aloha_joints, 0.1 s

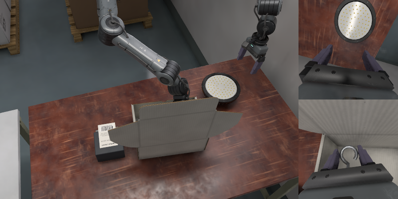R joints 78 20 -101 60 -37 -30 -57, 751 -152 95, 67 -3 -74, -4 -100 0, 58. L joints 104 37 -116 84 -64 17 -132, 579 232 194, 7 -17 -98, -100 0 -7, 94. Torso joints 442. Base. Camera 1199 -519 1102, -54 23 -81, 39 92 0
[1.823, 0.652, -2.023, 1.472, -1.115, 0.294, -2.296, 1.00, 1.354, 0.344, -1.759, 1.045, -0.648, -0.519, -0.995, 0.61, 0.442, 0.000, 0.000, 0.000]

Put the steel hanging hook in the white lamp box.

[1.823, 0.652, -2.023, 1.472, -1.115, 0.295, -2.296, 1.00, 1.299, 0.308, -1.788, 0.967, -0.566, -0.500, -1.029, 0.42, 0.442, 0.000, 0.000, 0.000]
